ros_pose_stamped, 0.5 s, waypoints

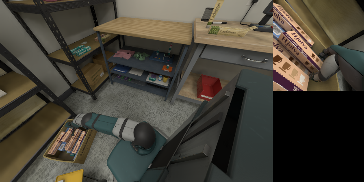R 718 326 154, 19 -2 -98, 83 54 15, 55, tips 15 12 125, 21 82 125, 4 82 126. Base. Head -46 49. Camera -6 116 1129, 46 -48 -75, -72 -69 0
pose: {position: {x: 0.7182, y: 0.3262, z: 0.1538}, orientation: {x: 0.479, y: 0.873, z: 0.037, w: 0.086}}
gripper: {position: 0.0553}
thumb: {thumb_x: 0.0153, thumb_y: 0.0115, thumb_z: 0.1246}
index: {index_x: 0.0214, index_y: 0.0819, index_z: 0.1254}
middle: {middle_x: 0.0036, middle_y: 0.0818, middle_z: 0.1258}
base: {forward: 0.0000, left: 0.0000, turn_left: 0.000}
head: {pan: -0.808, tilt: 0.849}

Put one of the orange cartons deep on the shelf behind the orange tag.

pose: {position: {x: 0.6944, y: 0.3631, z: 0.1534}, orientation: {x: 0.476, y: 0.876, z: 0.049, w: 0.065}}
gripper: {position: 0.0551}
thumb: {thumb_x: 0.0151, thumb_y: 0.0116, thumb_z: 0.1246}
index: {index_x: 0.0214, index_y: 0.0817, index_z: 0.1255}
middle: {middle_x: 0.0036, middle_y: 0.0817, middle_z: 0.1257}
head: {pan: -0.806, tilt: 0.849}
